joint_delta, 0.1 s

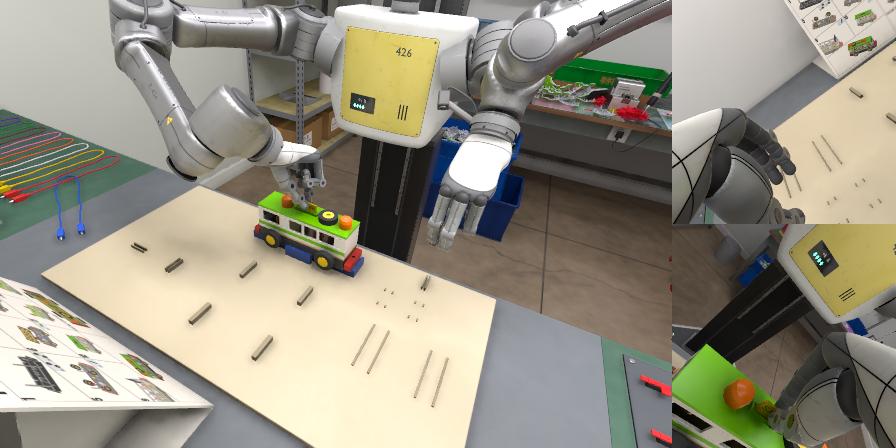R joints 90 42 -96 92 -35 76 52, 453 -6 133, -9 27 -96, -99 10 12, 0, tips 18 46 133, 18 58 135, 7 48 68, -11 46 61. L joints 134 81 -134 135 -113 48 -95, 473 257 185, 0 0 -100, -100 0 0, 33, tips 14 -26 134, 26 -75 135, 7 -75 135, -11 -44 71. Torso joints 649. Base. Camera 943 293 505, -73 -35 -59, -47 88 6

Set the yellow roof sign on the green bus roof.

R495497498497496497497500t509539477i508461475m500501500r500500500 L500500500499500499499499t500500500m500499500r499500500 B500500500
